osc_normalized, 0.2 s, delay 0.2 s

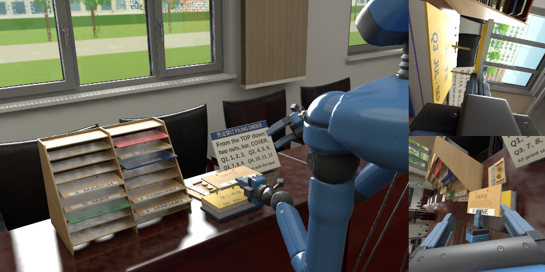R 589 -87 1031, 49 70 -51, 25 -68 -69, 94. L 606 68 890, 100 -1 0, 0 -1 100, 5. Base. Camera -483 953 1509, 79 -53 -30, -57 -82 -3

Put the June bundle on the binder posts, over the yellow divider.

[0.000, 0.000, 0.000, 0.000, 0.000, 0.000, -1.00, -0.006, 0.008, -0.051, 0.000, 0.000, 0.000, 1.00, 0.000, 0.000, 0.000]
